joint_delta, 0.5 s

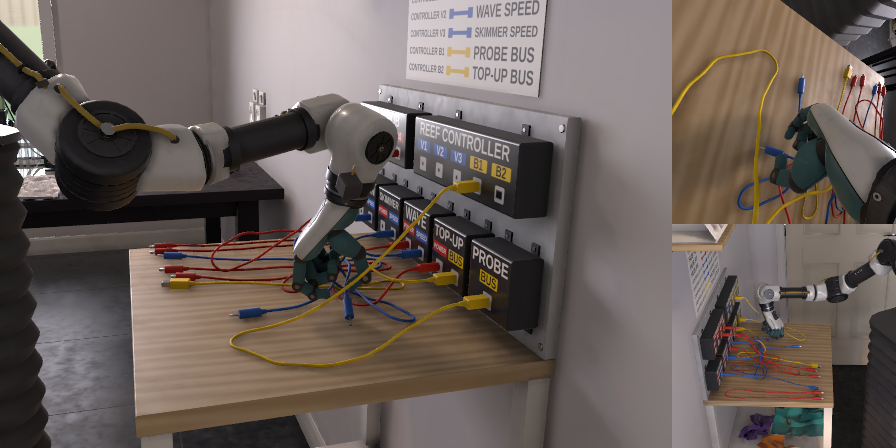R joints 19 43 77 57 -105 -134, 403 -510 35, 32 -22 -92, -54 76 -37, 13, tips 17 27 106, 17 67 108, 6 44 74, -10 40 66, -21 39 59. Torso joints 406. Base. Camera -236 -1115 373, 69 67 -26, 70 -72 1

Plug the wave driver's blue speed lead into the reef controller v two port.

R544454422422513448499t500500500i500500500m500500500r500500499l499500499 B500500500
